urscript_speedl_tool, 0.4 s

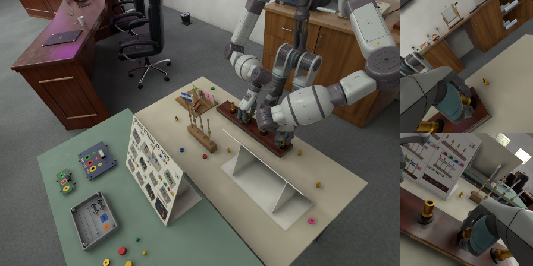R 142 959 965, 1 100 0, -82 1 -57, 19, tips 22 36 153, 34 75 154, 9 76 155. L 290 959 765, -2 100 1, -85 -2 -52, 19, tips 22 -37 153, 33 -77 154, 8 -76 153. Base. Camera 1017, -10 73 68, 99 14 0

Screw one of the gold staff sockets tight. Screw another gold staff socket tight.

speedl(in_tool([0.000, -0.003, -0.001, 0.00, 0.00, 0.87]), a=5) # right
rq_move(247) # right
set_thumb([0.000, 0.000, 0.000]) # right
set_index([0.000, 0.000, 0.000]) # right
set_middle([0.000, 0.000, 0.000]) # right
speedl(in_tool([-0.001, 0.001, 0.001, 0.01, -0.01, 0.81]), a=5) # left
rq_move(246) # left
set_thumb([0.000, 0.000, 0.000]) # left
set_index([0.000, 0.000, 0.000]) # left
set_middle([0.002, -0.001, 0.002]) # left
set_base([0.000, 0.000, 0.000])
